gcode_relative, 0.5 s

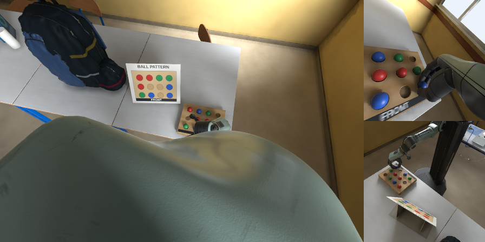R 470 91 812, 0 0 -100, 93 -37 0, 21, tips 20 34 149, 31 73 149, 8 76 150, -14 51 67. Camera 79 35 1717, 33 24 -91, 59 -81 0

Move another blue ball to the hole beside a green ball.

G91 G1 X0.2 Y0.2 Z0.1 A0.0 B0.0 C0.0 S34.4
M100 (thumb) -0.1 -7.8 0.1
M100 (index) 0.2 10.6 -0.1
M100 (middle) 0.0 9.0 -0.7
M100 (ring) 0.0 -1.0 4.1
